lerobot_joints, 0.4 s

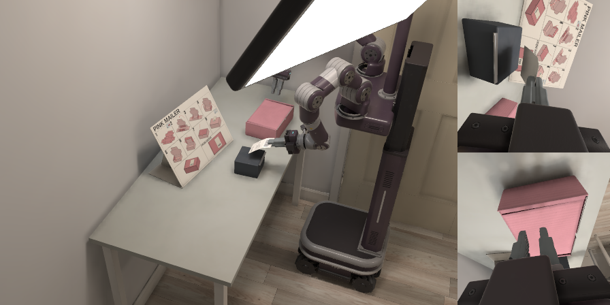R joints 0 46 14 95 47 31 51, 486 -105 141, 5 37 -93, -100 6 -3, 20. L joints 59 46 52 113 -52 -93 65, 354 344 161, 96 8 -28, 27 2 96, 0. Torso joints 795. Base. Camera -170 2042 1461, 31 -73 -61, -92 -39 0
{"right_j1.pos": 0.1, "right_j2.pos": 45.9, "right_j3.pos": 14.1, "right_j4.pos": 95.1, "right_j5.pos": 47.5, "right_j6.pos": 30.6, "right_j7.pos": 50.5, "right_grip.pos": 22, "left_j1.pos": 59.4, "left_j2.pos": 45.7, "left_j3.pos": 52.1, "left_j4.pos": 112.9, "left_j5.pos": -51.9, "left_j6.pos": -92.6, "left_j7.pos": 65.2, "left_grip.pos": 0, "t1.pos": 795.2, "forward.pos": 0.0, "left.pos": 0.0, "turn_left.pos": 0.0}

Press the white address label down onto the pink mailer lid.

{"right_j1.pos": 0.2, "right_j2.pos": 45.7, "right_j3.pos": 14.2, "right_j4.pos": 95.3, "right_j5.pos": 47.7, "right_j6.pos": 30.4, "right_j7.pos": 50.2, "right_grip.pos": 22, "left_j1.pos": 29.2, "left_j2.pos": 40.5, "left_j3.pos": 49.1, "left_j4.pos": 118.0, "left_j5.pos": -27.1, "left_j6.pos": -95.0, "left_j7.pos": 77.4, "left_grip.pos": 0, "t1.pos": 795.2, "forward.pos": -0.2, "left.pos": -0.1, "turn_left.pos": 0.0}
